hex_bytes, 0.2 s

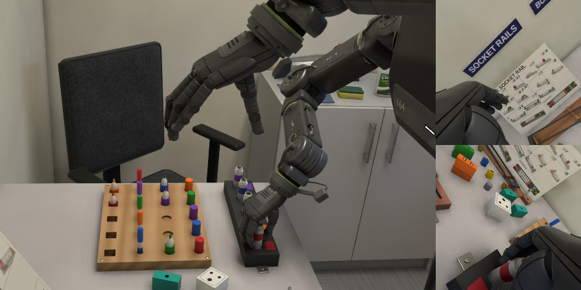R 134 669 943, -3 100 2, -88 -2 -47, 20, tips 13 22 105, 20 55 105, 5 54 106, -8 34 53, -18 33 48. L 17 255 577, 0 100 0, 99 0 13, 81, tips 13 10 103, 18 -89 104, 3 -90 105, -11 -90 102, -24 -88 86. Base. Camera 720, 3 43 90, 100 -7 0

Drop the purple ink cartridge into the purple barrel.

7F7805806800800800A1A8007E380080083C7FF8008447F48008008007FE80080D800800800800800800000800800800800800800800800800800800800800800800800800800
